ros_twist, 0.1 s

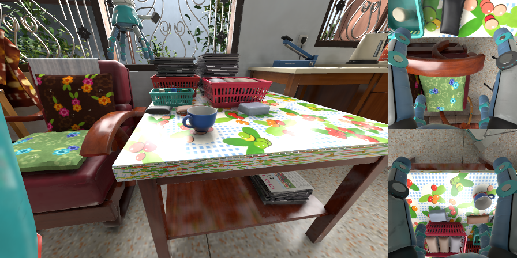R 419 5 328, 0 0 -100, 0 100 0, 126, tips 0 -73 123, 72 0 123, 0 72 123, -72 0 123. L 428 524 205, -1 -3 -100, 0 -100 3, 126, tips 0 73 123, 73 0 123, 0 -73 123, -73 0 123. Camera 154 56 179, 71 55 -45, 61 -79 0

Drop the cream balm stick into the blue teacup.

right_twist: {linear: {x: 0.000, y: 0.000, z: 0.000}, angular: {x: 0.00, y: 0.00, z: 0.00}}
right_gripper: {position: 0.126}
right_thumb: {thumb_x: 0.000, thumb_y: 0.000, thumb_z: 0.000}
right_index: {index_x: 0.000, index_y: 0.000, index_z: 0.000}
right_middle: {middle_x: 0.000, middle_y: 0.000, middle_z: 0.000}
right_ring: {ring_x: 0.000, ring_y: 0.000, ring_z: 0.000}
left_twist: {linear: {x: 0.017, y: -0.002, z: -0.001}, angular: {x: 0.06, y: 0.01, z: 0.00}}
left_gripper: {position: 0.126}
left_thumb: {thumb_x: 0.000, thumb_y: 0.000, thumb_z: 0.000}
left_index: {index_x: 0.000, index_y: 0.000, index_z: 0.000}
left_middle: {middle_x: 0.000, middle_y: 0.000, middle_z: 0.000}
left_ring: {ring_x: 0.000, ring_y: 0.000, ring_z: 0.000}
